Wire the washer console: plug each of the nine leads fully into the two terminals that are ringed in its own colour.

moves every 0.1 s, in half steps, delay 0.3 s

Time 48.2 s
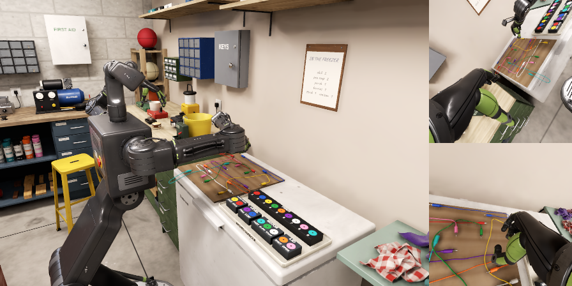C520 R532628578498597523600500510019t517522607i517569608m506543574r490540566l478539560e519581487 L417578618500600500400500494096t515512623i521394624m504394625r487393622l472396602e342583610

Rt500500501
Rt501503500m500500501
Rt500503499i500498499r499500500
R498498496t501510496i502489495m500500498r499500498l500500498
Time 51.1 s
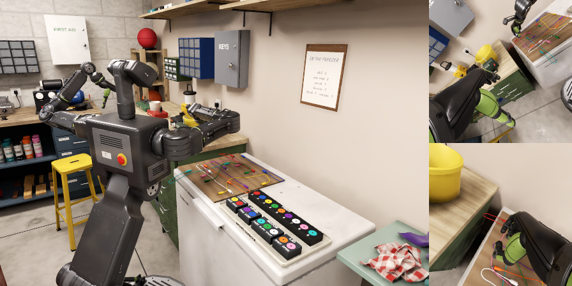C520 R488628632487597520582500557011t517529606i517565607m506543575r490540566l479539560e519581544 L367578615500600500414500449096t515512623i521394624m504394625r487393622l472396602e304583573

R539510465502482501500
R559516448503474503500
R571518437503468505500
R576522433503466505500e573516400
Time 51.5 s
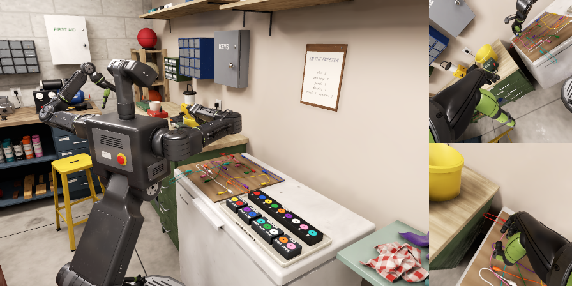C520 R490629630485597520580500560011t517529606i517565607m506543575r490540566l479539560e521582543 L366578616500600500414500449096t515512623i521394624m504394625r487393622l472396602e304583573

R573522434503464505500e563512396
R572522435503464505500e551516398
R572524435503466505500e540518402
R575522435503466505500e530514407
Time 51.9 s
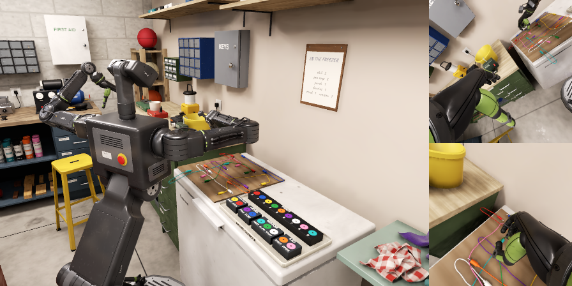C520 R505634617478596518563500578011t517529606i517565607m506543575r490540566l479539560e537585524 L367578615500600500414500449096t515512623i521394624m504394625r487393622l472396602e304583573

R575522435502464504500e522510413
R576522436502464504500e514510425
R575524435502466504500e508516436
R575522435500466506500e505516446
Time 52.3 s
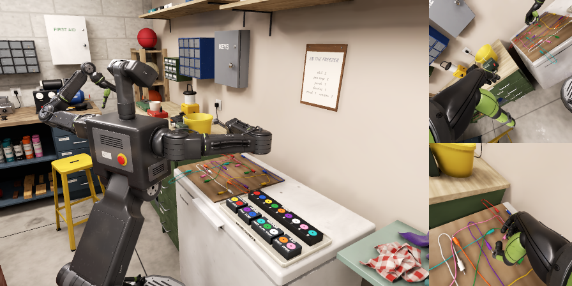C520 R520639603470595513541500591011t517529606i517565607m506543575r490540566l479539560e547589502 L367578615500600500414500449096t515512623i521394624m504394625r487393622l472396602e304583573

R573522437500464506500
R572524435500462506500
R571522437500462506500
R571522437500464506500
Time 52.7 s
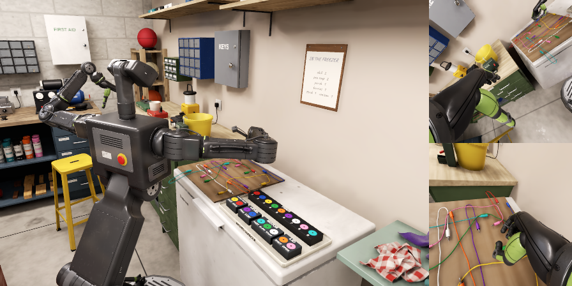C520 R537644589464593505516501599011t517529606i517565607m506543575r490540566l479539560e549591488 L367578615500600500414500449096t515512623i521394624m504394625r487393622l472396602e304583573

R571524437500464506500
R569532438499468504500
R565540443500472503500
R553542451500482500500
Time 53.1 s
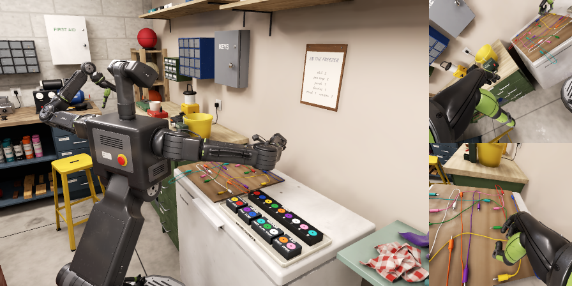C520 R553649575460592495489500599011t517529606i517565607m506543575r490540566l479539560e548597484 L367578615500600500414500449096t515512623i521394624m504394625r487393622l472396602e304583574

R540538463500492500500
R524526476e499506520
R513516485
R507506492
